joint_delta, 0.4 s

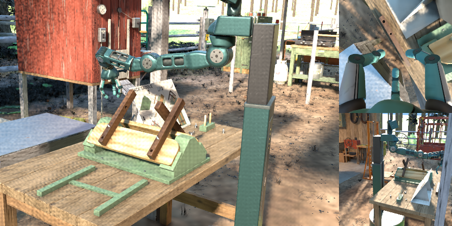R joints 1 74 28 -44 -93 -116, 673 -105 198, -12 -10 -99, -28 96 -7, 55, tips 0 -36 153, 31 18 153, -31 18 152. Torso joints 603. Base. Camera -315 1778 641, 32 -91 -25, -94 -34 4

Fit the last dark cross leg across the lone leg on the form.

R500503500500497497501t500500500i501500499m500500500 T452 B500500500
